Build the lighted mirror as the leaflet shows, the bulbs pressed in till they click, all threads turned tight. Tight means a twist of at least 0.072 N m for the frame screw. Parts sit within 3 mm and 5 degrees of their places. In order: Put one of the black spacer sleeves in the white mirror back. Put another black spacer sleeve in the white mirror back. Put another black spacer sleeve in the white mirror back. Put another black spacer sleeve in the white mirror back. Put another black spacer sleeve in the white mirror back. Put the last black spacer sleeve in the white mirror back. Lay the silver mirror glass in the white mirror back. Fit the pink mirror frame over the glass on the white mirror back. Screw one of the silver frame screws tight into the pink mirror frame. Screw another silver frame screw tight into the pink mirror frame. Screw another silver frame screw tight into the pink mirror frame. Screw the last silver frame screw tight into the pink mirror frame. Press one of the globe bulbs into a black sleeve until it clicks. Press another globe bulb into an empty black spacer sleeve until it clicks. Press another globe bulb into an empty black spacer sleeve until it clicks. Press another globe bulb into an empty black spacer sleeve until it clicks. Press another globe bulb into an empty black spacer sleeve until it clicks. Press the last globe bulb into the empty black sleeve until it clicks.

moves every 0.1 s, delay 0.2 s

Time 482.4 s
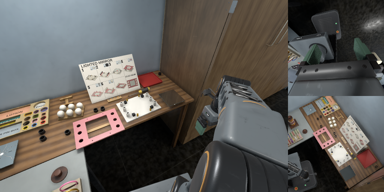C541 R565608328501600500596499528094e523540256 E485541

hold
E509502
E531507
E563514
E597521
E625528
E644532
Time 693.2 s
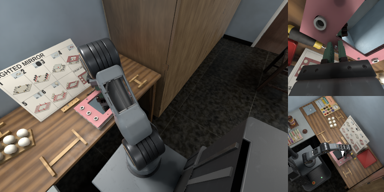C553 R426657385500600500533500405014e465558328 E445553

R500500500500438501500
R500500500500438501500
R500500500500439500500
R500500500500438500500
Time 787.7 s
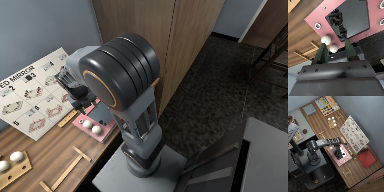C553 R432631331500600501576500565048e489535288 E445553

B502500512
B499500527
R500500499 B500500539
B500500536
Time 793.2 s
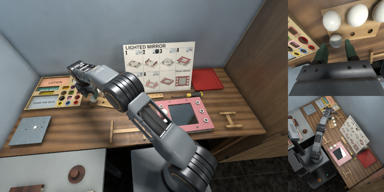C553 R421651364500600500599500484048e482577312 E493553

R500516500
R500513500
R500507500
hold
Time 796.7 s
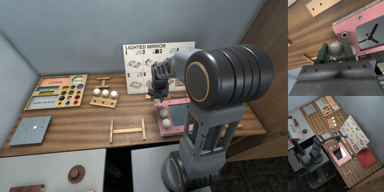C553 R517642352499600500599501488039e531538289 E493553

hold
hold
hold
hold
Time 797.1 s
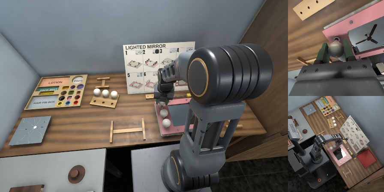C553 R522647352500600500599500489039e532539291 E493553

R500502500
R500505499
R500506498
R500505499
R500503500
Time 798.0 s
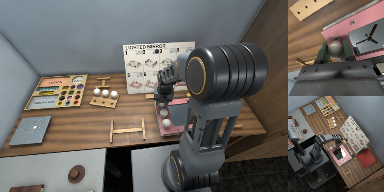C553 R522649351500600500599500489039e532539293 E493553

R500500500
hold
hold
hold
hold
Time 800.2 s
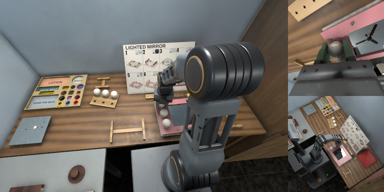C553 R523651351500600500599500489039e531540294 E493553

R500503500
R500506500
R500507500
R500508500
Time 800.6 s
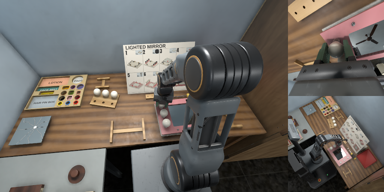C553 R522652351500600500599500489039e531540295 E493553

R500511500
R500513500
R500514500
hold
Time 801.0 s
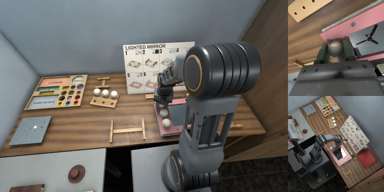C553 R523653352500600501599500489040e531540296 E493553

R500509499
R500505499
R500501499
R500498499
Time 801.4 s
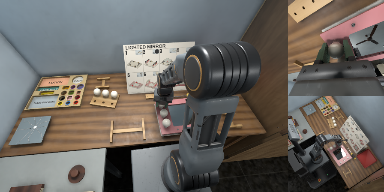C553 R523653352500600501599500489039e531540296 E493553

R500497500
hold
hold
R500500500
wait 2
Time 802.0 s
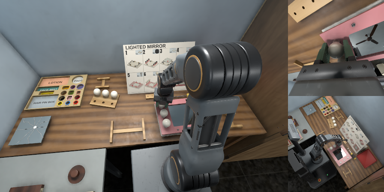C553 R523653351500600501599500489039e531540295 E493553

hold
R500500500500500500510
R500500500500500500509
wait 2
R500496500
R500488499
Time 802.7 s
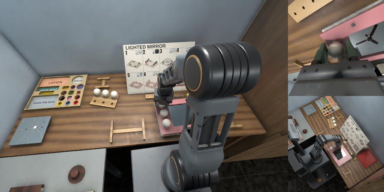C553 R523653351500600501599500489049e531540295 E493553

R500477500
R499468500500499500500
R491468503500496500500
R470477509500490500500
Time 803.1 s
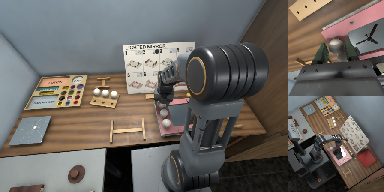C553 R523648351500600501599500489048e532539291 E493553

R450488514499485500500
R440496517499483500500
R439499517500482500500
R439500517500482501500
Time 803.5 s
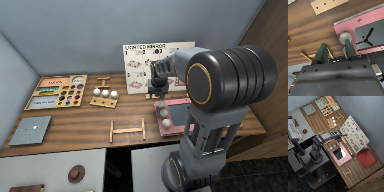C553 R512638354500600500600500501048e530538288 E493553

R438501517500482501500
R438501517500483501500
R438501517500482500500
R439501517500482501500
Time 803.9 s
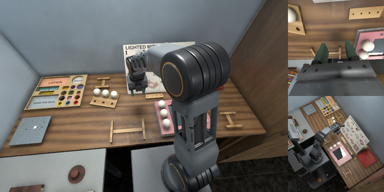C553 R486637361500600500596500526048e519543297 E493553

R439503517500482501500
R438507518500483501500
R439511518500483501500
R440515517500482501500
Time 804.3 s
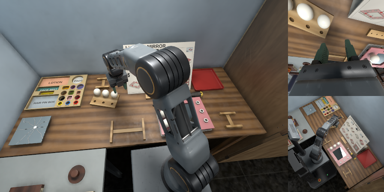C553 R460637368500600500587500550048e506552306 E493553

R443517516501483501500
R447517515501485500500
R457517513500488500500
R474519508500492501500
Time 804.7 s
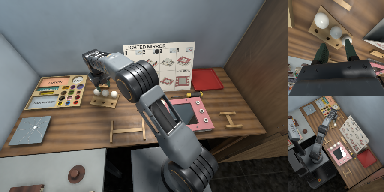C553 R436642374500600500572500569048e491570314 E493553

R489517504
R497509501
hold
hold
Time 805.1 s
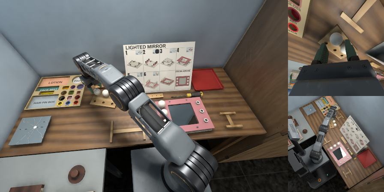C553 R423649378500600500563500578048e483587319 E493553

hold
R501506501
R502512502
R502517502
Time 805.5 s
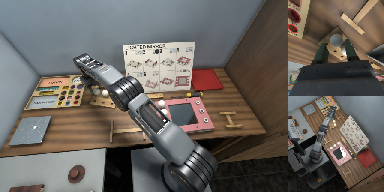C553 R423650378500600500563500578048e483587319 E493553

R501517501
R500516500
R500513500
R500508500
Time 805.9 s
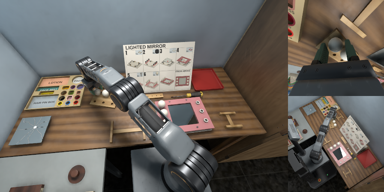C553 R424656378500600500563500578048e482590319 E493553

hold
hold
R500499500500500500493
hold
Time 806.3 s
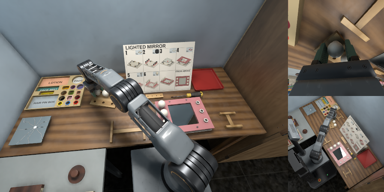C553 R424659378500600500563500578048e482591320 E493553

hold
R500500500500500500493
hold
hold
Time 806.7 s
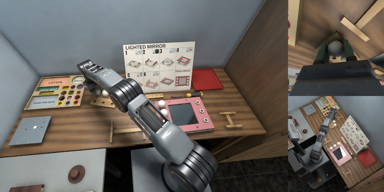C553 R424659378500600500563500578041e482591320 E493553

hold
R500500500500500500493
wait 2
R500491500
R501479500
R502462500
R506453500
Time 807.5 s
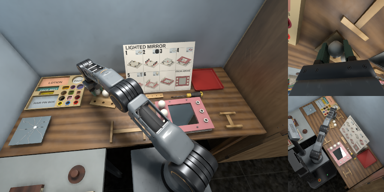C553 R424657378500600500563500578040e482591319 E493553

R522458497
R540472494
R555483493
R562491491500499499500
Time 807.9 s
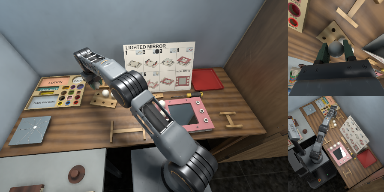C553 R430641377500600500563500578040e486580317 E493553

R567497491500499499500
R568499490
R568500491
R568500491
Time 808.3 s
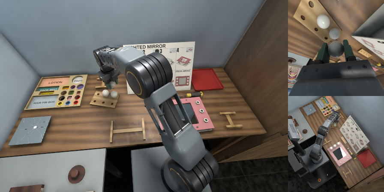C553 R455637374500600501562500578040e501559311 E493553

R568500491500499500500
R568500491
R568500491
R568500491
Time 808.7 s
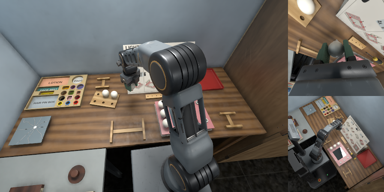C553 R483637371499600501562500579040e515548305 E493553

R567500492
R568500492500499499500
R568501492
R567502491
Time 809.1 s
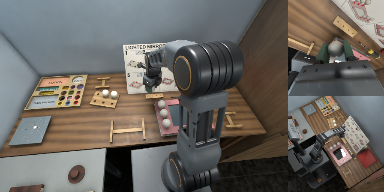C553 R512637367499600501562500579040e527542298 E493553

R568504492
R569505492
R568506492500499499500
R568507492
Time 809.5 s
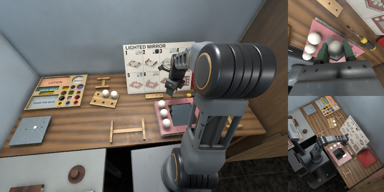C553 R540638363500600501561500579040e536540294 E493553

R565508493
R561507494
R546510495
R527515497
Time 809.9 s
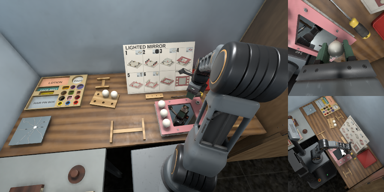C553 R567641360500600501560499580040e544540295 E493553

R511514500
R504507501500499500500
hold
R500500501500500500500
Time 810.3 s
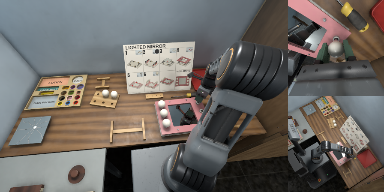C553 R577646359500600501560499580040e550543298 E493553

R500500501
hold
R501502499
R502506498
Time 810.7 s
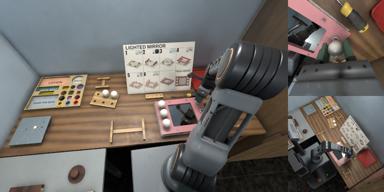C553 R577646359500600501560499580040e550543299 E493553

R501506498
hold
R500501500
hold
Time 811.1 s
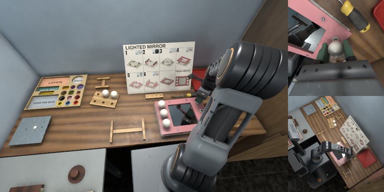C553 R577648358500600501560499580040e550543299 E493553

hold
R500501500
R500502500
R500503500
R500503500
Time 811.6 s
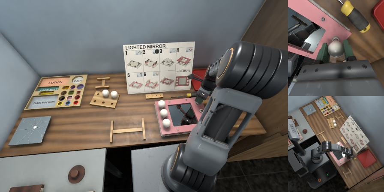C553 R578648358500600501560499580040e551543300 E493553

R500504500
R500504500
R500500500
hold
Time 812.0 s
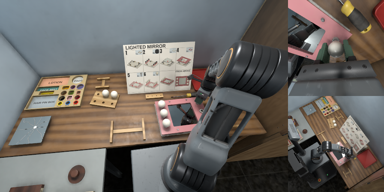C553 R578649359500600501560499580040e551544301 E493553

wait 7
R500500500
R499500499
hold
hold
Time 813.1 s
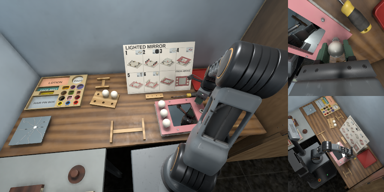C553 R578649358500600501560499580040e551544300 E493553

R500501500
hold
R500502500
R500503500
R500503500
